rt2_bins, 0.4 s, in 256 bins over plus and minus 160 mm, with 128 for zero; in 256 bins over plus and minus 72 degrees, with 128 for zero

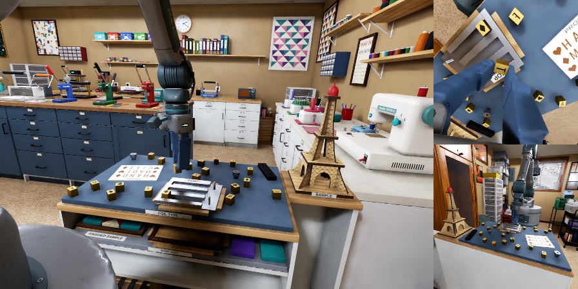R 527 61 91, -3 -4 -100, 66 75 -5, 21. Base. Camera 11 -259 340, 89 35 -30, 38 -92 3

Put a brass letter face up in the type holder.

0 84 106 118 126 130 76 200 128 128 128
